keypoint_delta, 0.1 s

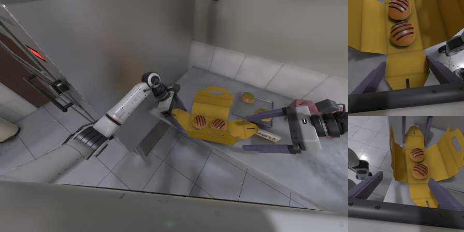R 288 396 220, -63 72 28, 40 -1 92, 128. L 45 500 360, 52 85 -11, -21 0 -98, 111. Base. Camera 524, 0 80 60, 100 0 0

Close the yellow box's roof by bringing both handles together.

R458502504493495510507498504 L500500501500500503499500495 B500500500
